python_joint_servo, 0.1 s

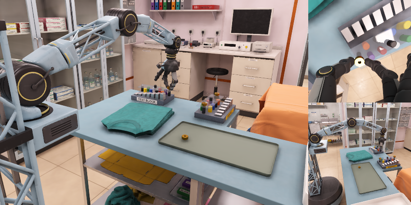R joints 7 64 4 46 0 69 -65, 976 -77 103, 2 5 -100, 50 86 5, 24, tips 0 -25 176, 30 123 158, 0 23 178, -30 124 157. Torso joints 505. Base. Camera -392 -756 537, 81 47 -34, 50 -86 0
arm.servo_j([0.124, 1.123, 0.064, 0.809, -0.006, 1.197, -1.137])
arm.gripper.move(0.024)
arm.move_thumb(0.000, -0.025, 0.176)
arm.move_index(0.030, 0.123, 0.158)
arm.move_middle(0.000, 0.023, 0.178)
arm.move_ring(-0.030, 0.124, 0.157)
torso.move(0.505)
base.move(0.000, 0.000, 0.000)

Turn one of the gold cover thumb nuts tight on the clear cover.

arm.servo_j([0.119, 1.121, 0.051, 0.815, 0.006, 1.190, -1.072])
arm.gripper.move(0.007)
arm.move_thumb(0.000, -0.011, 0.171)
arm.move_index(0.030, 0.116, 0.164)
arm.move_middle(0.000, 0.001, 0.169)
arm.move_ring(-0.030, 0.118, 0.163)
